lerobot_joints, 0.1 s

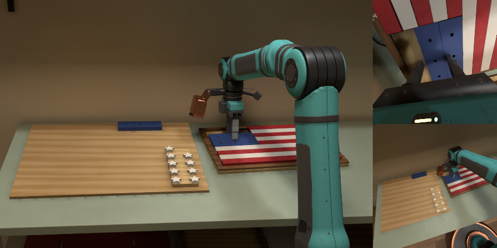R joints -25 17 97 -1 76 -86, 701 289 38, -14 -8 -99, -92 -36 16, 57. Camera -910 201 823, 89 14 -43, 17 -98 5
{"j1.pos": -24.6, "j2.pos": 16.6, "j3.pos": 96.6, "j4.pos": -0.8, "j5.pos": 75.8, "j6.pos": -86.4, "grip.pos": 51}

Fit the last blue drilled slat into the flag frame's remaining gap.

{"j1.pos": -24.7, "j2.pos": 16.5, "j3.pos": 96.3, "j4.pos": -0.8, "j5.pos": 76.3, "j6.pos": -86.3, "grip.pos": 51}
